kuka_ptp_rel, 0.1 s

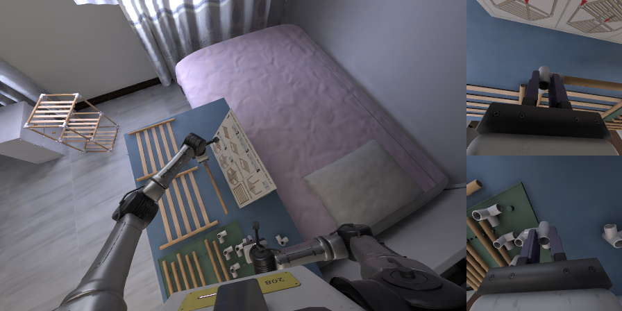R joints 4 33 -93 125 -13 -88 88, 96 -71 91, 27 8 -96, 8 -100 -6, 20. L joints 39 14 -58 67 41 -82 -33, 533 100 88, -1 -1 -100, -96 -26 1, 20. Torso joints 531. Base. Camera 215 -10 875, 36 -6 -93, -17 -98 0

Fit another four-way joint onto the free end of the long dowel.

R: PTP_REL {A1 -2.39, A2 -1.52, A3 3.20, A4 -1.37, A5 -2.54, A6 1.53, A7 7.63}
R: GRIP(1.4)
L: GRIP(0.0)
